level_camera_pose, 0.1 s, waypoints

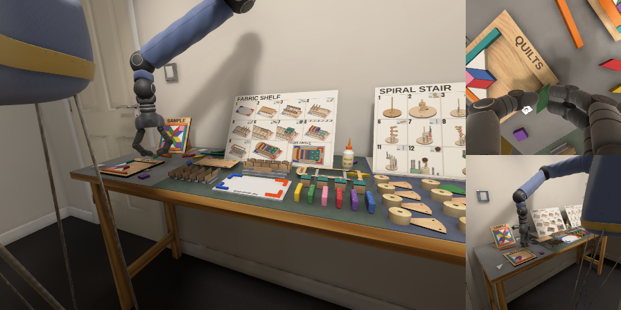R -335 209 838, 0 100 1, 92 -1 39, 13, tips 0 -19 159, 15 17 160, -15 17 160. Camera 254, -1 26 97, 100 5 0
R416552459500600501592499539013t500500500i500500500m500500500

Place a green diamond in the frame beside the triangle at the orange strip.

R403553453500600501593500536000t500505498i500496499m500497499
